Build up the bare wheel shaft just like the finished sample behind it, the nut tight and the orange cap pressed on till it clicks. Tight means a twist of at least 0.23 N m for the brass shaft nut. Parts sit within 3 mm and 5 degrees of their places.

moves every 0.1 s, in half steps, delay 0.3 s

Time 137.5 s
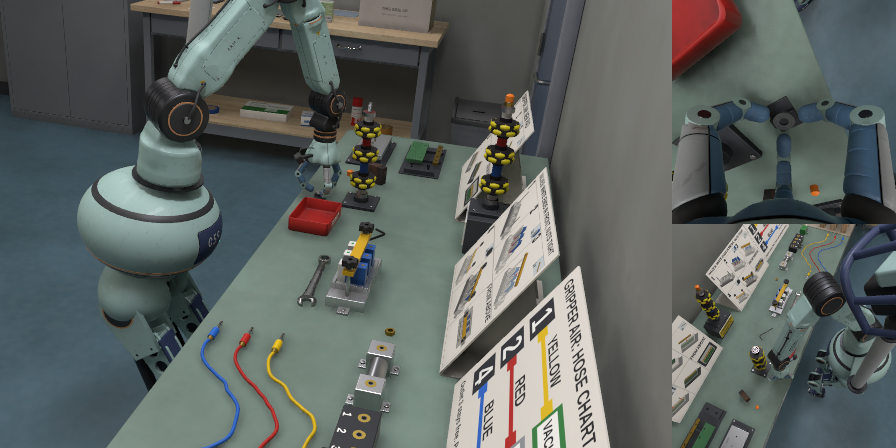C525 R500688699500600500470500595036t500474633i522513633m478513632e469550671

Rt500503500i496497500m504498500
Rt500503500i495497500m504498500
Rt500504500i495497500m504498500
Rt500504500i495497500m504497500
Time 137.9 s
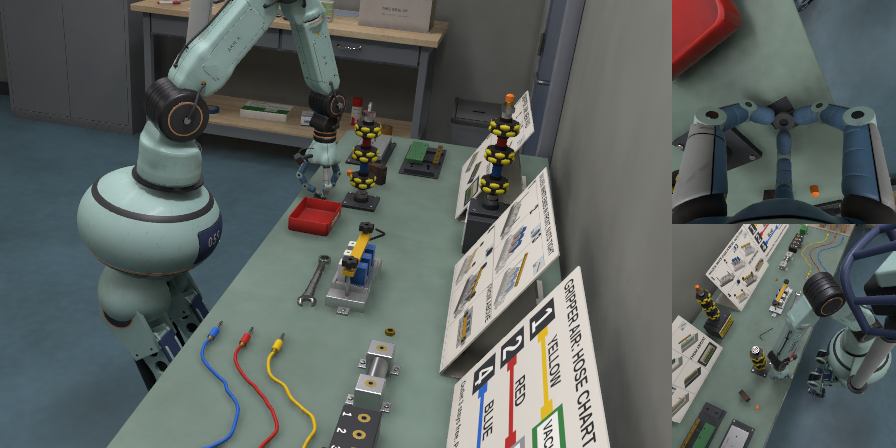C525 R500689699500600500470500595024t500480633i517510633m482510632e469550671

R500498500t500501498i497499497m502499498
R500492500t500503496i495497495m505497495
R500482500t500505495i492495493m508495493
R500470500i493496495m508496495
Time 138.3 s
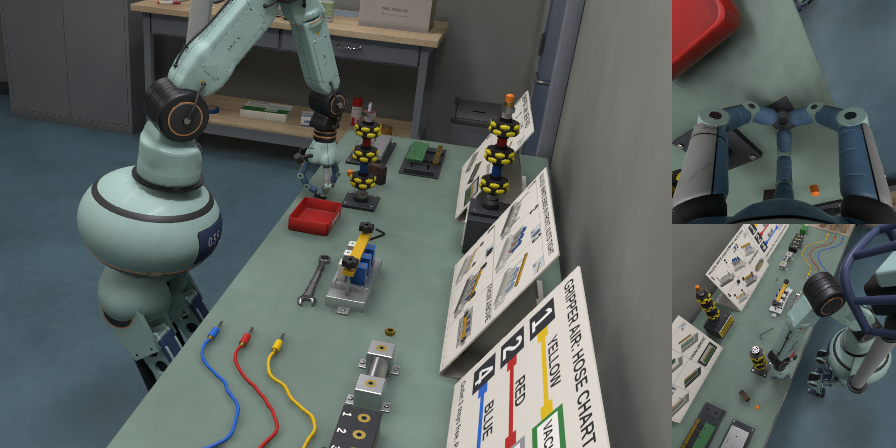C525 R500688699500600500470500595018t500482634i514508634m485509634e469550671

R500462500
R500464500
R500472502t500505497
R500486502
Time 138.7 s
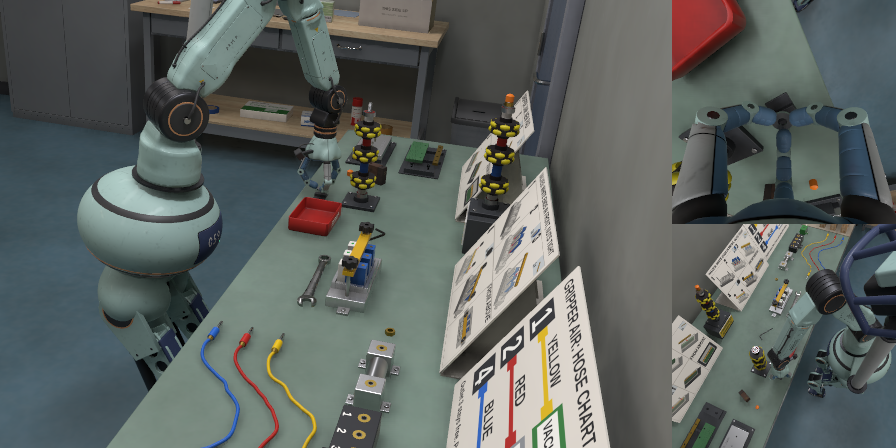C525 R500685699500600500470500595018t500482633i513508633m485509633e466548669

R500496500
hold
hold
R500482500502500498500t500509495i488493491m513493491
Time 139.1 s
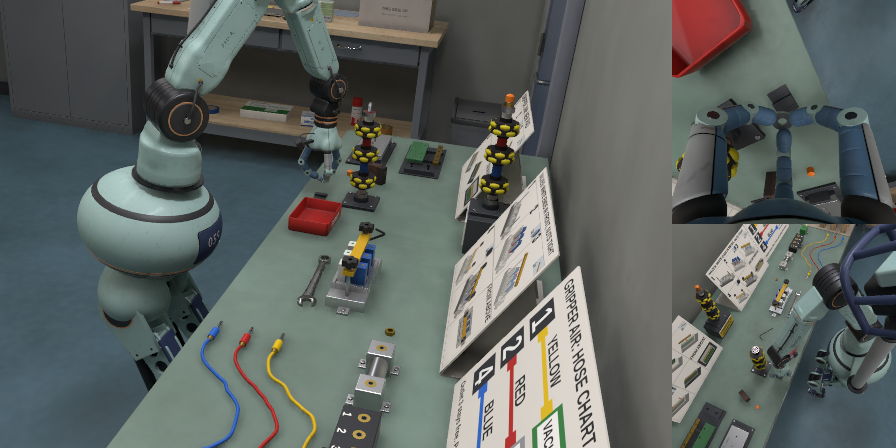C525 R500679699500600500470500595018t500482632i513508633m485509633e463545667

R500460500505500495500t500514491i483490485m518489485
R502434498508500489500i482489484m519489484
R502416498509500483500
R505404497512502480500
R511402496514502478500t500515490i482489485
